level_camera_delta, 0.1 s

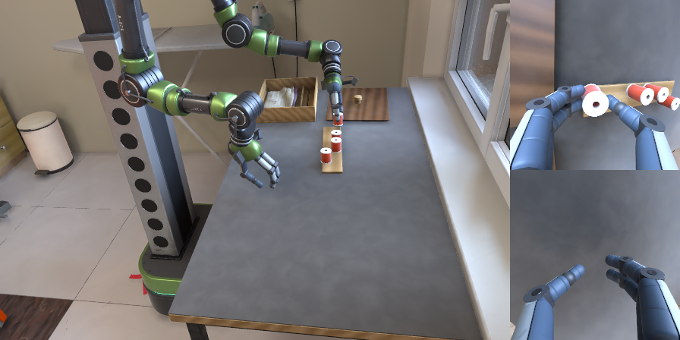R -42 667 941, 40 92 -7, 82 -39 -42, 30, tips 0 -24 145, 12 23 147, -12 23 147. L 220 681 1317, 6 92 -40, -18 -38 -91, 26, tips 0 21 144, 12 -22 147, -12 -22 146. Base. Camera 729, -6 55 83, 99 11 0

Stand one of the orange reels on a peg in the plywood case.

R500500500t500500500i500500500m500501500 L485451516500500500485t500491497i500508498m500508498 B500500500
